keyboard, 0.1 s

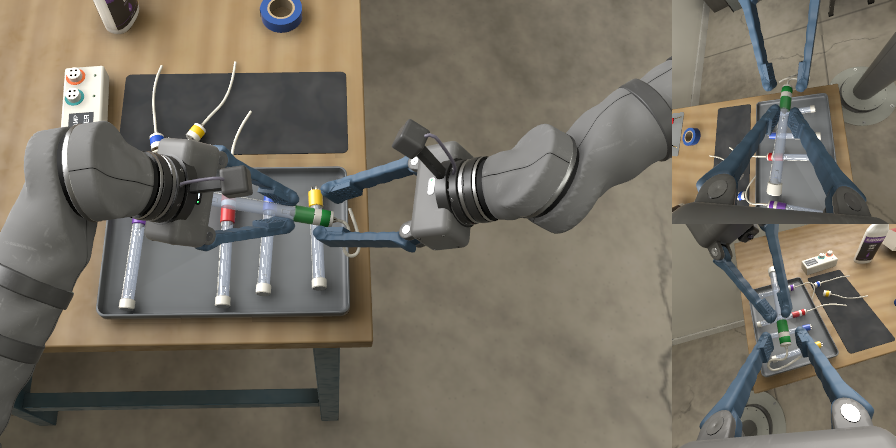R -2 749 339, -78 61 14, 15 -4 99, 36. L -63 750 343, 62 76 21, -16 38 -91, 13. Camera 903, 0 92 40, 100 0 0

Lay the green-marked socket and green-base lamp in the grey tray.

R> r6 w3 k1 e5 l1 x5 L> a9 f3 w2 k1 q5 l2 x13
